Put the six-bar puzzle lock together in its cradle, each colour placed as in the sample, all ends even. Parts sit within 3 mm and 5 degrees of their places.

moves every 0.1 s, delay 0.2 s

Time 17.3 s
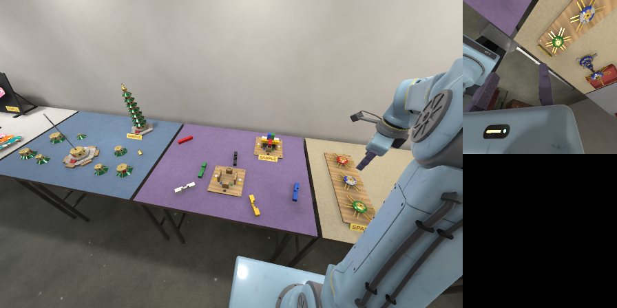C546 R612600346499600503572498570072e565527282

hold
B500500503
B500500512
B500500525
B500500538
B500500548
B500500557
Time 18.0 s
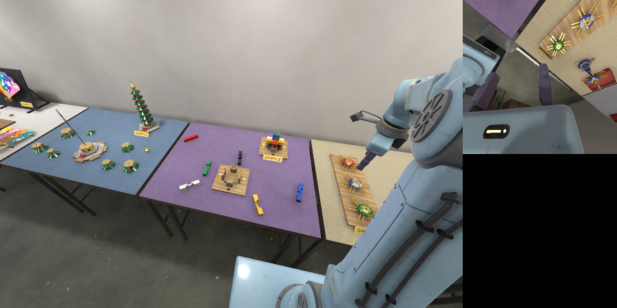C546 R612600346499600503572498570072e565527282

B500500565
B500500570
B500500574
B500500578
B500500576
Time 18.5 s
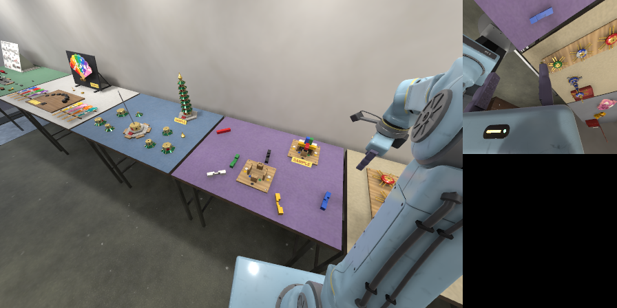C546 R612600346499600503572498570072e565527282

B500500573
B500500568
B500500562
B500500554
B500500544
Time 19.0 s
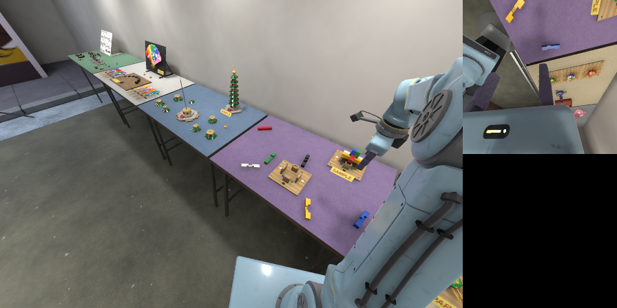C546 R612600346499600503572498570072e565527282

B500500533
B500500521
B500500509
hold
hold
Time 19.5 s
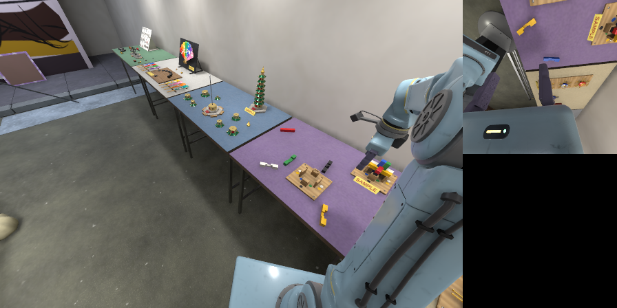C546 R612600346499600503572498570072e565527282

hold
hold
hold
R500504500e500504500
R500511500e500511500
R500518500e500518500
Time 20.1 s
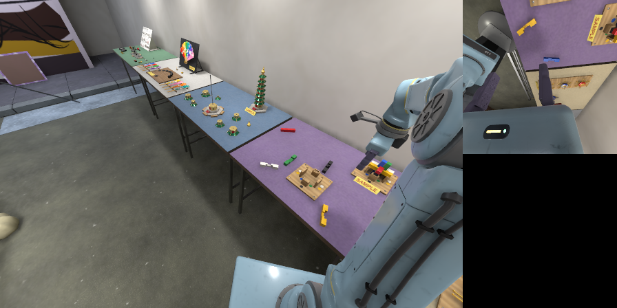C546 R612600346499600503572498570072e565527282

R500523500e500521501
R500526500e500522501
R500524500e500521501
R500521500e500521500
R500520500e500521500
